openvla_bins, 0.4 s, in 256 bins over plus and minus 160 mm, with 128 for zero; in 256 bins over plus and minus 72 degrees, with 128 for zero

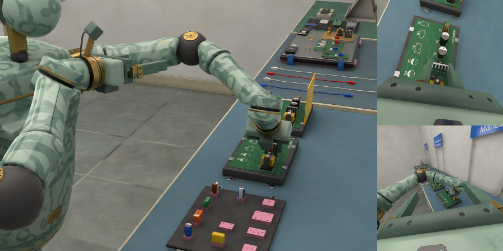R -99 -133 1118, 69 -22 69, 72 18 -67, 110. L 227 57 1444, 21 47 86, 94 15 -31, 35. Base. Camera 1541, 1 -92 -40

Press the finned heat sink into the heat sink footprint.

128 128 128 128 128 128 255 128 138 132 128 128 128 0 128 128 128
